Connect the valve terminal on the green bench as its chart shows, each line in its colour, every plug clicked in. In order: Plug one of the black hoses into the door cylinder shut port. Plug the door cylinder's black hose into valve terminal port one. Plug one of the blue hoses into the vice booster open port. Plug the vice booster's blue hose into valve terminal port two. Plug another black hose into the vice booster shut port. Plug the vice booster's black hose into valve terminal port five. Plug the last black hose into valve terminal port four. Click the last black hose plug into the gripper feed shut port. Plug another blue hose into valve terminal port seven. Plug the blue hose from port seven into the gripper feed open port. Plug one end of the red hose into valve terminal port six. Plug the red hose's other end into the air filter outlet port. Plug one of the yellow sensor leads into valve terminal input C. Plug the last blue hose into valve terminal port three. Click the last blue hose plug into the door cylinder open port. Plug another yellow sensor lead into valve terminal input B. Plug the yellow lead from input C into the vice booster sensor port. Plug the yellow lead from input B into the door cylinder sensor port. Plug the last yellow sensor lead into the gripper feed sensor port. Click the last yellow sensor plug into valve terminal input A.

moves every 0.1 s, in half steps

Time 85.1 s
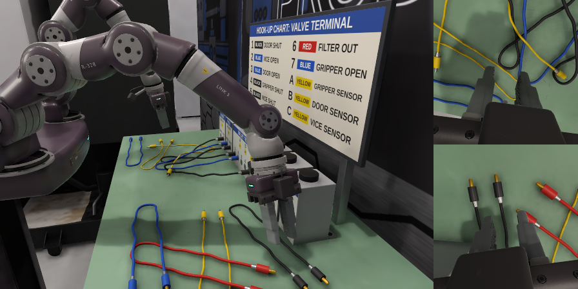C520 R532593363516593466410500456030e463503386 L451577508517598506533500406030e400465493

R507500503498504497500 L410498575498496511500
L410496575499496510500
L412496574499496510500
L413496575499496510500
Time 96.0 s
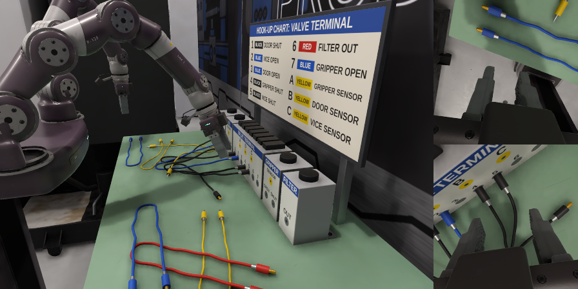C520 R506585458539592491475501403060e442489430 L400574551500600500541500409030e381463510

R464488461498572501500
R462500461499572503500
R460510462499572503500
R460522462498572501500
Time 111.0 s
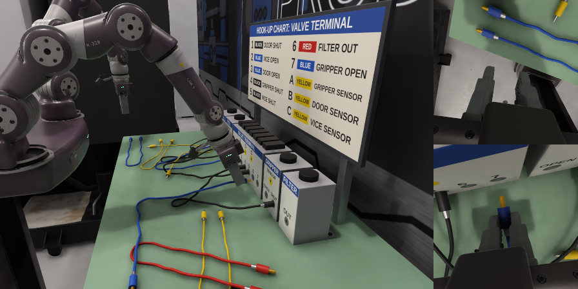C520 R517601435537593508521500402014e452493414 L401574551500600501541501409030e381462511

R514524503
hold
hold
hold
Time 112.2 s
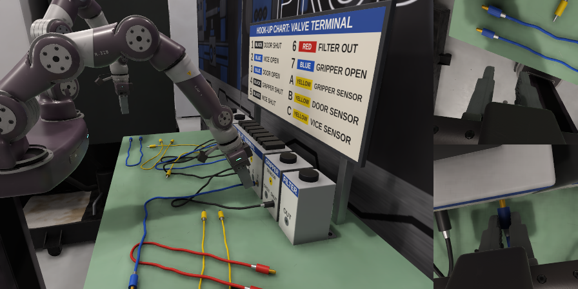C520 R523603436537592509522500402014e457499415 L400574551500600501541500409030e381462511

hold
hold
R513498501
R521500503
R521500503
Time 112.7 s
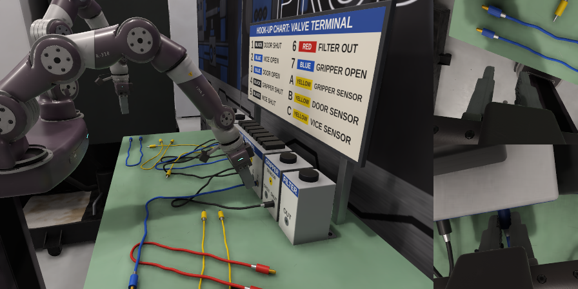C520 R524603437536593508522500403015e457500415 L400574551500600501541500409030e381463511

R521496503
hold
hold
hold
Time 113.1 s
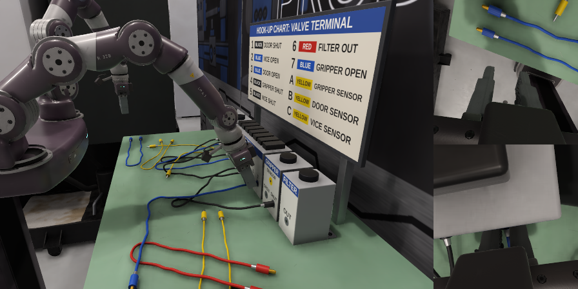C520 R525603437536593508522500403014e458501415 L400574551500600501541500409030e381463511

hold
R503496501
R494496499
hold
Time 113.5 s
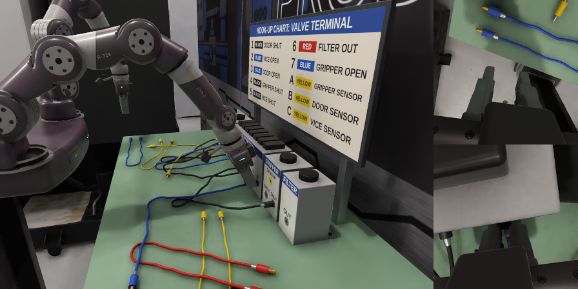C520 R525603437538592509522500402014e457500415 L401574551500600501541501409030e381463511

R497498499500500500514
R499498498500500500513
hold
R499498498
hold
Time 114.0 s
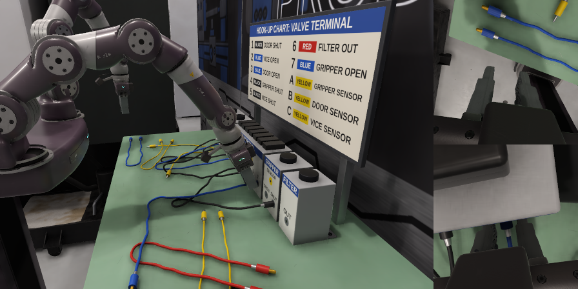C520 R525603437538592509522500402027e457500415 L401574551500600501541500409030e381462511

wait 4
R498498497
hold
hold
hold
R485478496500502500503
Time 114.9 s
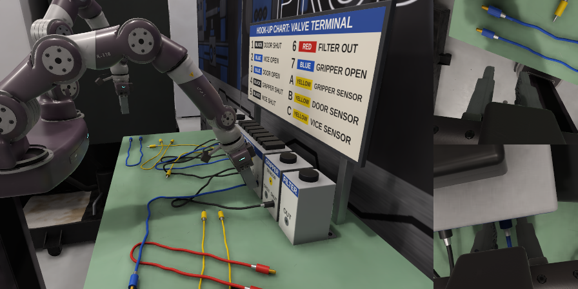C520 R525603437538592509522500402027e457500415 L401574551500600501541500409030e381462511

R469456490500508500500
R452440472502520499500
R438436455500532500500
R430442436500542500500
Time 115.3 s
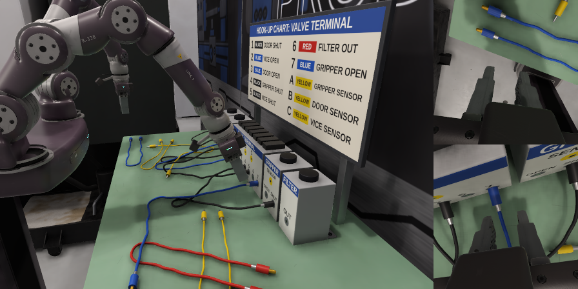C520 R516592431539592504509500400030e449488412 L400574551500600500541500409030e381462511

R428454425500550500530
R426466419499556503500
R424474416499558503500
R423482414499558503500e454468475 Le499500498
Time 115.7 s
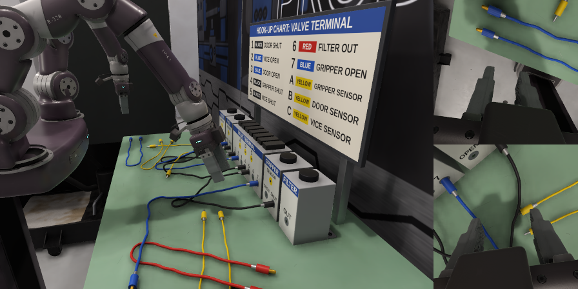C520 R501584415538592490471501404060e437478407 L401574551500600500541500409030e381463511

R422488413498560501500e459476475
R421494411498560501500e462482475 Le499500498
R419498412498560501500
R419504412499560503500
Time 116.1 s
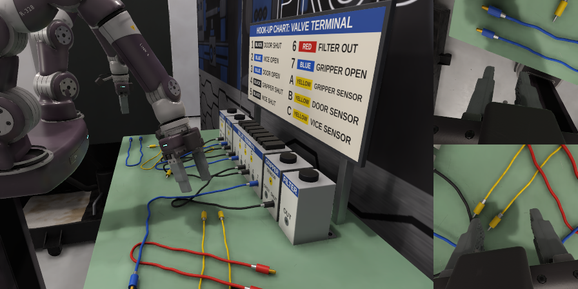C520 R488583399531592477438501421060e428474401 L401574551500600501541501409030e381463511

R418510413499560503500
R419516415498560501500
R420524417498558501500
R422530420498558501500
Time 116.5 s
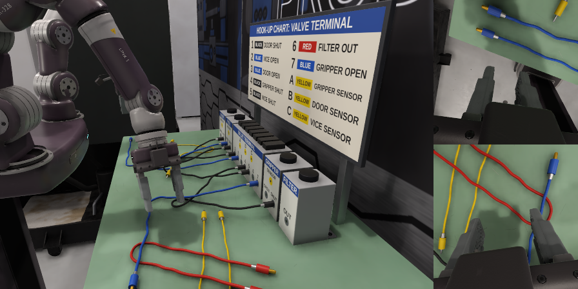C520 R469586379516592465409500458060e423474395 L400574551500600500541500409030e381463511

R425534425498554501500e504512473 Le500502500
R440528439498544501500e509510477
R457520457500532500500e508508483
R477508477e503506491
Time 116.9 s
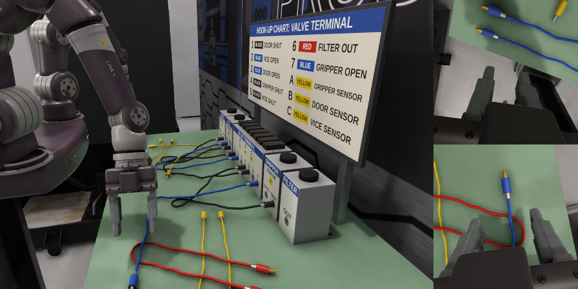C520 R458592368505592462401500487060e424476390 L400574551500600501541500409030e381463511

R490502492498506501500e502504499
Re501502502
hold
hold
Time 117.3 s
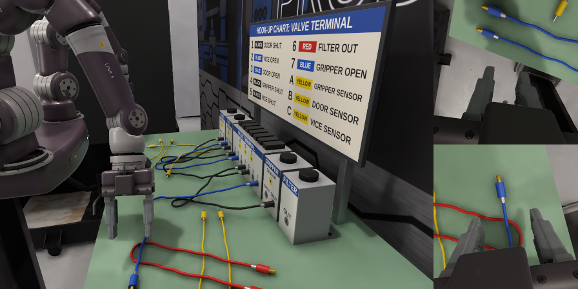C520 R456592366503592461400500492060e424477390 L400574551500600501541501409030e381463510

hold
R501500497
hold
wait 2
R501512490500500500470
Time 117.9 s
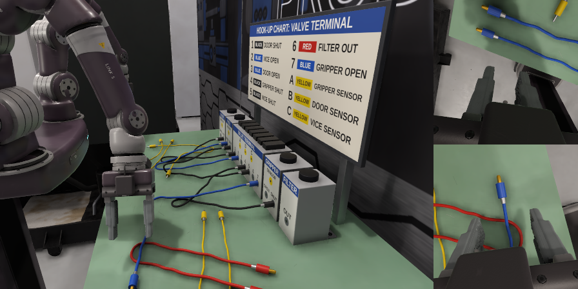C520 R456593366503592461400500492060e424477390 L400574551500600501541501409030e381463510

R503524476
R505536465502498499500
R506546459
R504556463
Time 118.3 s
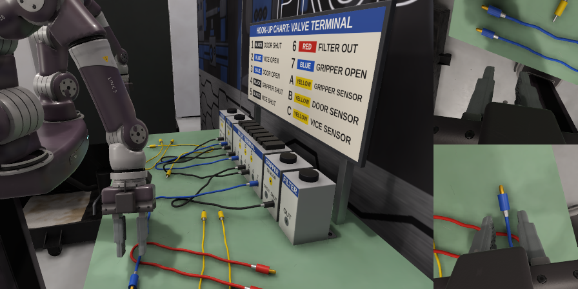C520 R457600359503592462400500491030e428483386 L400574551500600501541500409030e381463510

R503558472
R500544486
R499528496
R500514500
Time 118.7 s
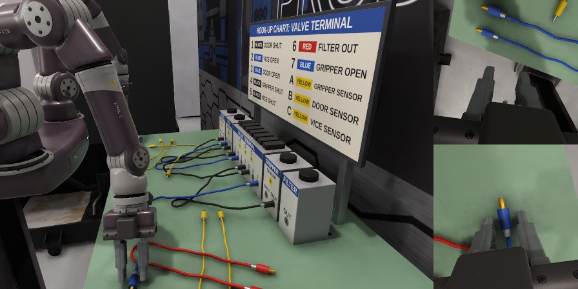C520 R458609356503592462400500491030e432492383 L401574551500600501541501409030e381463510

R500508500
hold
hold
hold
R500500500
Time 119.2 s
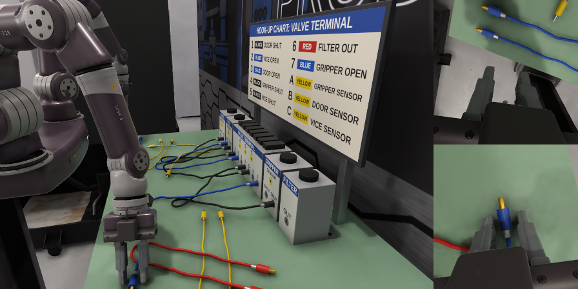C520 R458611356504592462400500491030e432493383 L400574551500600501541500409030e381463510

R498500501500500500470
R498498501
hold
hold
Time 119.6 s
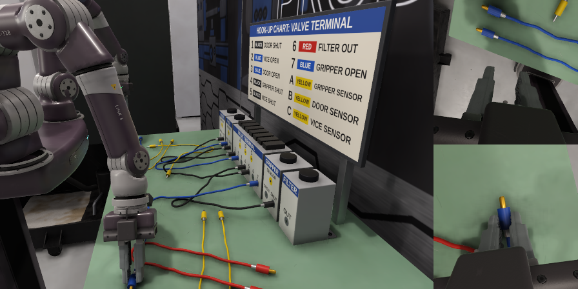C520 R458611356503592462400500491015e432492383 L400574551500600501541501409030e381463510

R500496500502498499500
R499476498
R500450500500494500500
R508426509500486500500e484436508 Le500502500
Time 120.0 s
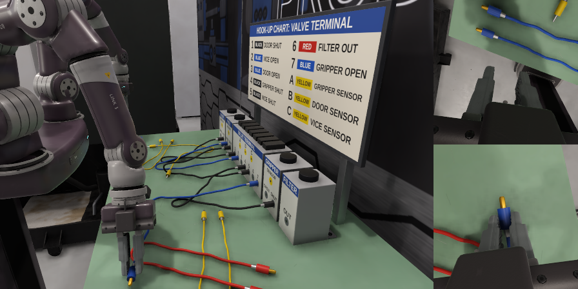C520 R458604356505592462401500487015e429488383 L400574551500600501541501409030e381463510

R521414520500478500500e481428515 Le500504500
R539420536498468501500
R555434552499456503500
R567448564501448502500
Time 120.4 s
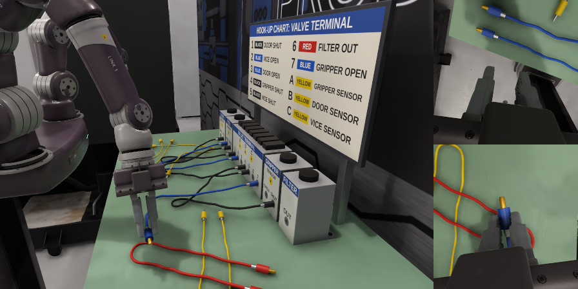C520 R466589364513592464406500466015e425475388 L400574551500600501541501409030e381463510

R572458567500444500500
R574468573500442500500
R576476577502440499500
R575488580502438499500
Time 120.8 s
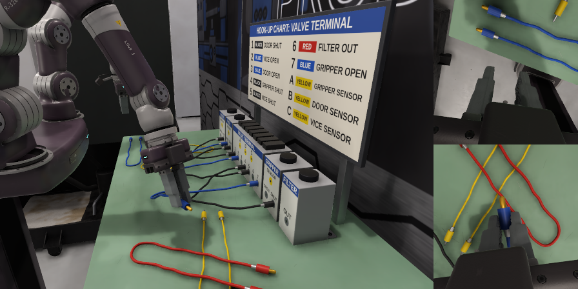C520 R481582379526592472428499431015e427471393 L400574551500600501541501409030e381463510

R575496580502438499500
R575502580502438499500
R575508580502438499500
R574518578502440499500
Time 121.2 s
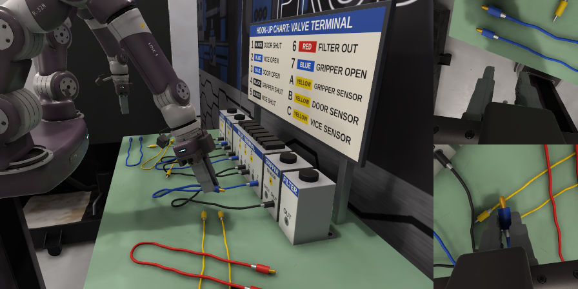C520 R498583398536593488470499405015e436473398 L400574551500600501541501409030e381463510

R573526576502442499500
R572532572501446497500e537520511 Le503494508
R572540567501448497500
R568552558501456497500
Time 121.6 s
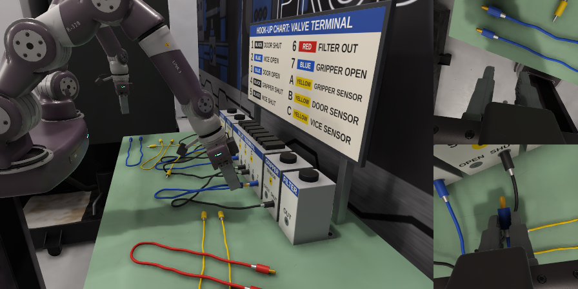C520 R513591413538593502508499400015e448481403 L400574551500600501541500409030e381462511

R562562542502464499500
R546556525502478499500
R529542512501488497500
R512522504
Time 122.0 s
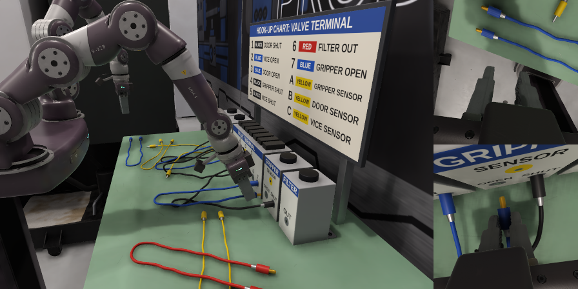C520 R522602418537592508522500402015e458493405 L401574551500600501541501409030e381462511

hold
R499500498502500499500
hold
R499498498
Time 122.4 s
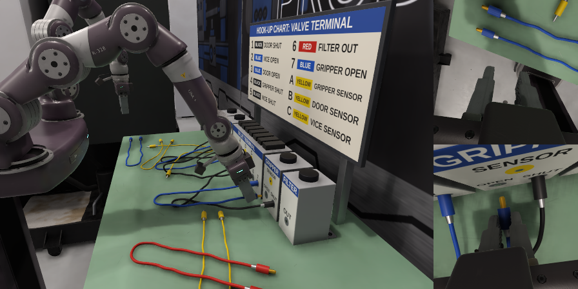C520 R522603418538592509522500402015e459494405 L400574551500600501541500409030e381462511

R500498500
R507498503
R513498505
R516498506
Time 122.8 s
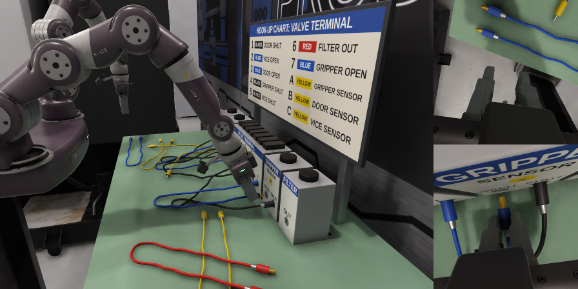C520 R524603419538592509522500402015e460495405 L400574551500600501541500409030e381462511

R514498503
R514498503
R513496501
R507498500
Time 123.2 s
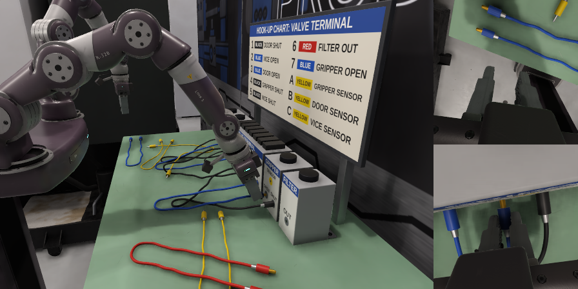C520 R527603420537592509522500402015e461497405 L400574551500600501541500409030e381462511

hold
R504498499
hold
hold
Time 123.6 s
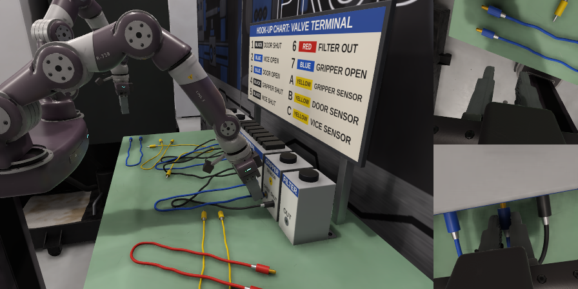C520 R527603420537592509522500402015e461497405 L401574551500600501541500409030e381462511

R508498502
R517496503
R519496504
R521496505
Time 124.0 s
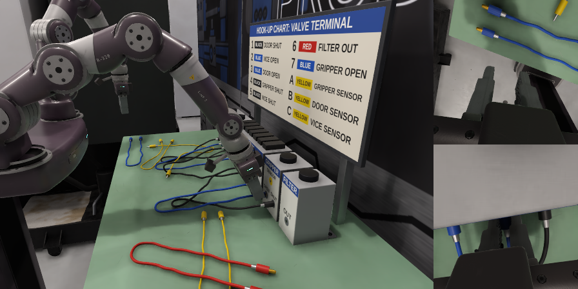C520 R529603420536593508522500402015e461498406 L400574551500600501541500409030e381462511

hold
hold
hold
R503496501
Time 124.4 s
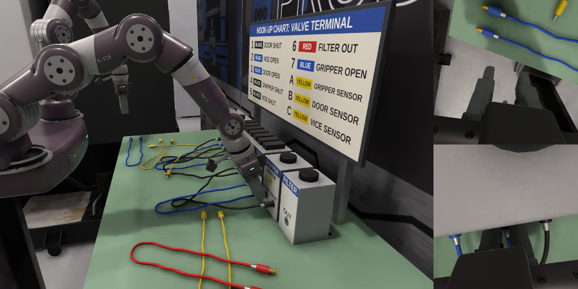C520 R529603420536593508522500402015e462499406 L400574551500600501541501409030e381462511

R494496499
R496496501
R498496501500500500515
R498496501500498500512
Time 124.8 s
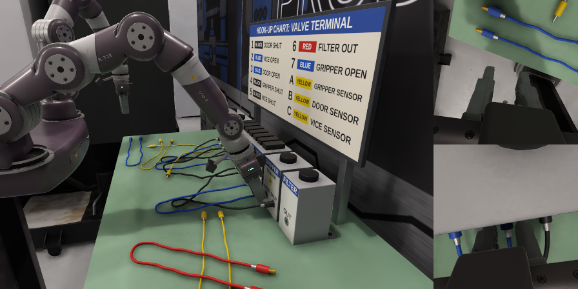C520 R529602420538592508522500402029e461498406 L401574551500600501541501409030e381462511

hold
hold
hold
hold
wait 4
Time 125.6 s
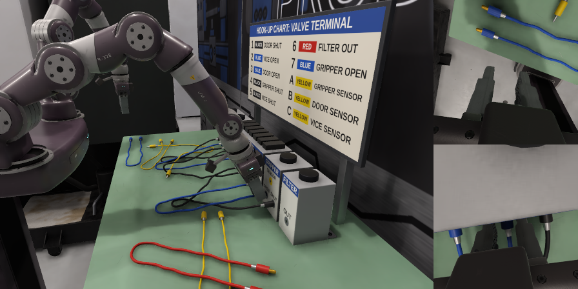C520 R529602420538592509522500403027e461498406 L400574551500600501541500409030e381462511

R485476496500502500503
R471454488500504500500
R461434471500508500500
R458428449500514500500
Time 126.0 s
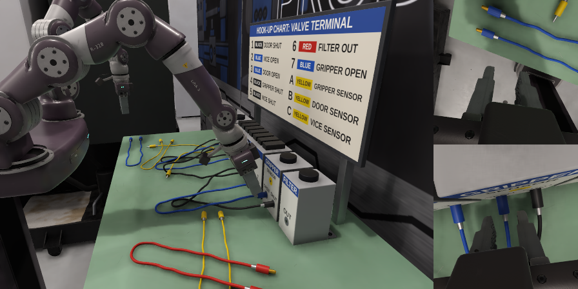C520 R525596419538592508520500402030e456489404 L401574551500600501541501409030e381462511

R463436424500522500500
R469454407501528502530
R473472395501532502500
R474484390500532500500
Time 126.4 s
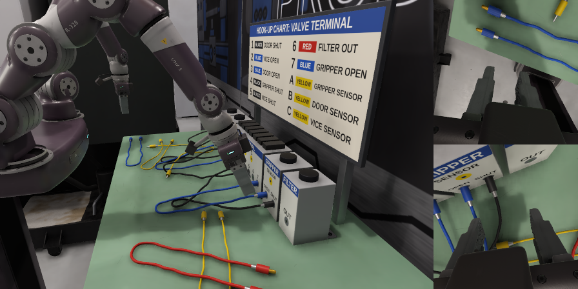C520 R518584400539592501501501400060e449479396 L400574551500600500541500409030e381462511

R473498388498532501500
R471510389498532501500
R471526392498532501500
R475536399500530500500
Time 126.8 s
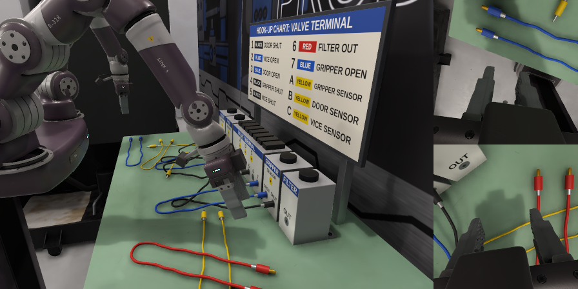C520 R513587377538592492479501402060e448479386 L400574551500600500541500409030e381462511

R480534420500524500500
R486524444498516501500
R492512470497510499500
R497502488499504498500
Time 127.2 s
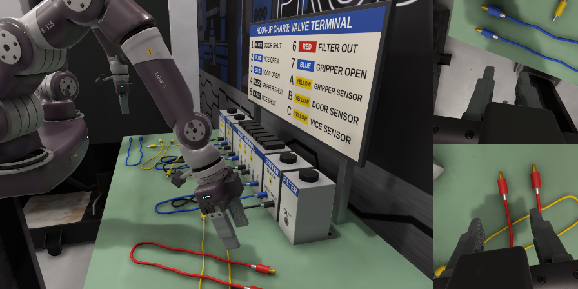C520 R510593365537592487466500406060e449483380 L401574551500600501541501409030e381462511

hold
hold
R509510496500500500470
R522522493
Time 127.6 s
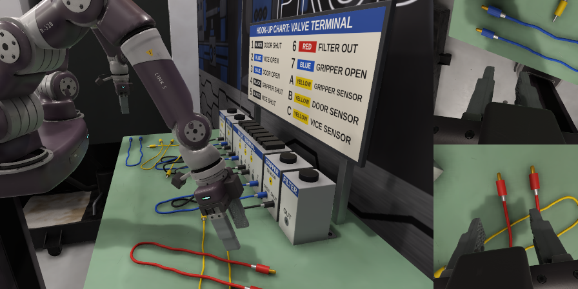C520 R511593365537592487466500406046e450483380 L400574551500600501541501409030e381462511

R535536488500498500500
R543544485
R537554487499498498500
R527556489
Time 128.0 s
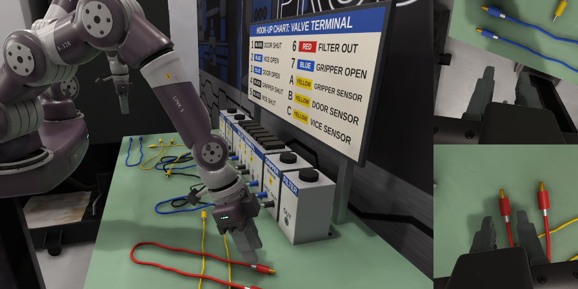C520 R519603363537592487467500406030e458493378 L401574551500600501541501409030e381462511

R513542494
R503526498499500496500
R500512500
R497506499
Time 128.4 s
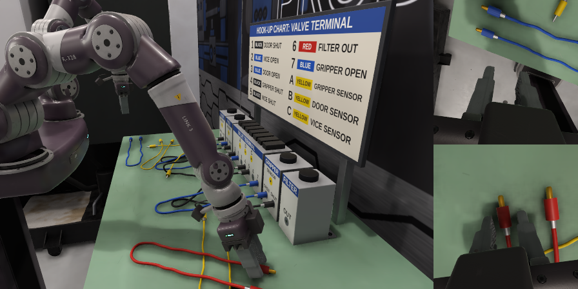C520 R520610362538592487467500405030e459500377 L401574551500600501541501409030e381462511

R499502498
hold
hold
hold
R502500499
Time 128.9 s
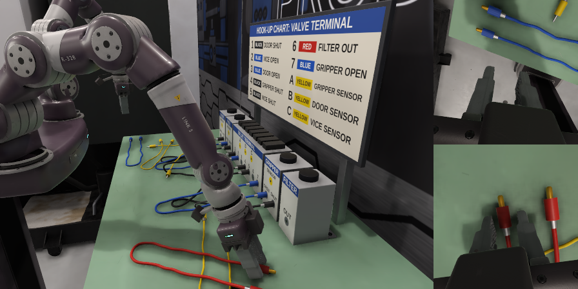C520 R520611362538591487467500405030e459501377 L401574551500600501541501409030e381462511

R503500498500500500470
hold
hold
R500500500
R500496500
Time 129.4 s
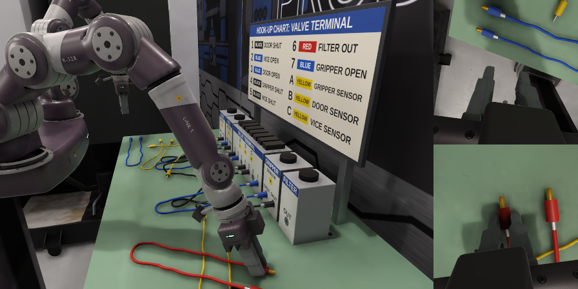C520 R521611362538592487467500406014e460501377 L400574551500600501541501409030e381462511

R500476500500498500500
R498450501
R495426513500496500500
R493414529500492500500
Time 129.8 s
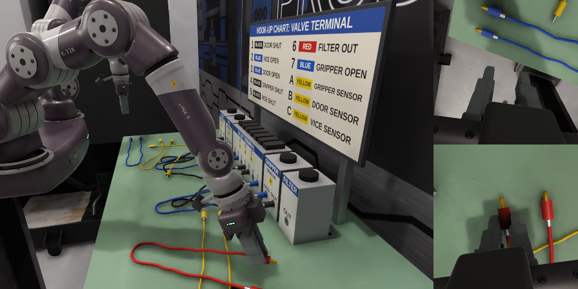C520 R521602363539591488469500405014e458493378 L401574551500600501541501409030e381462511

R491418554500488500500
R490430574501486502500
R488444590501484502500
R485456597500482500500
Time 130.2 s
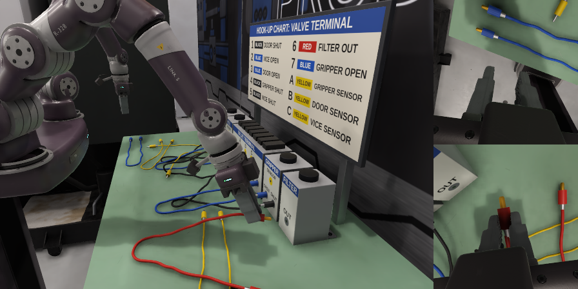C520 R519587377540591491478500402014e451481386 L401574551500600501541501409030e381462511

R486466601500482500500
R485476604503480501500
R485486607503480501500
R483494608500480500500
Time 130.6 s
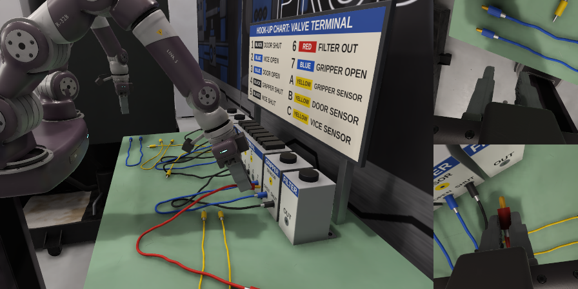C520 R516581398541591497492500400014e446477396 L401574551500600501541501409030e381462511

R483502608500480500500
R485508607503480501500
R484518605503480501500
R483526603502480499500
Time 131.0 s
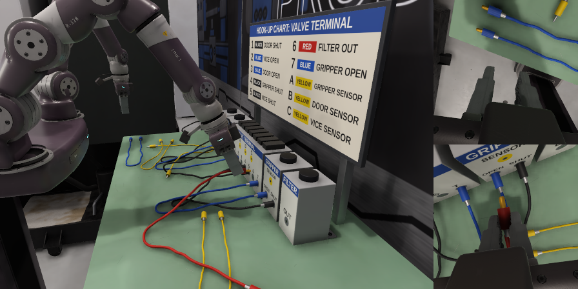C520 R513583420541591502506500400014e445478406 L401574551500600501541501409030e381462511

R485534599502482499500e512524554 Le499500498
R489544594502482499500
R501556581502484499500
R514566563503488501500
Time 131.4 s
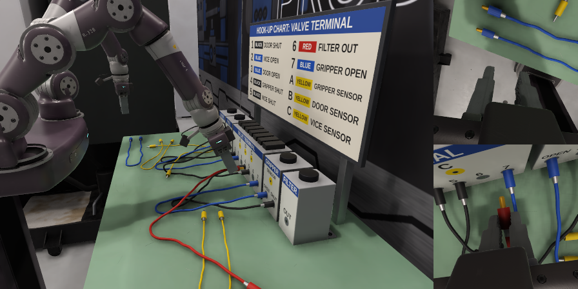C520 R512592440540591507518499402014e449485417 L400574551500600501541501409030e381462511

R521560539503492501500
R523544516
R514522503
R503506498
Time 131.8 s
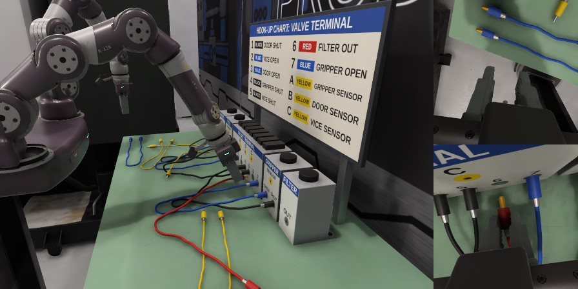C520 R516602445540591509522501402014e454495421 L401574551500600501541501409030e381462511

hold
hold
R507500500 Le495512489
R516500502
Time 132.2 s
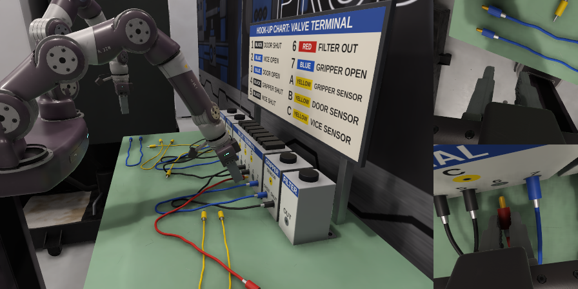C520 R517602445540591509522501402014e454495421 L400574552500600501541501409030e381463510

R516500502
R516496502
R514500503
R514498503
